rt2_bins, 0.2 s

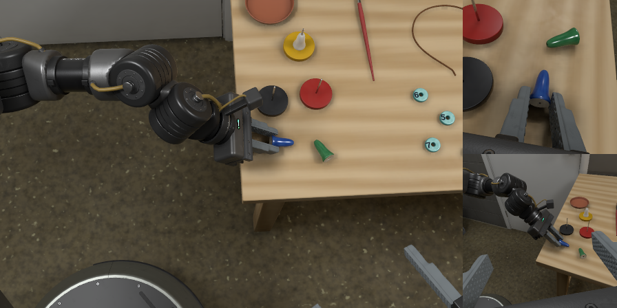R 456 -190 1142, 22 88 -42, 97 -19 12, 110. L 577 61 840, 54 -46 -71, -64 -76 0, 22. Camera 328 -106 1731, 19 21 -96, 74 -67 0

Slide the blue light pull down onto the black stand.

0 132 134 125 130 136 128 26 128 128 136 127 127 126 255
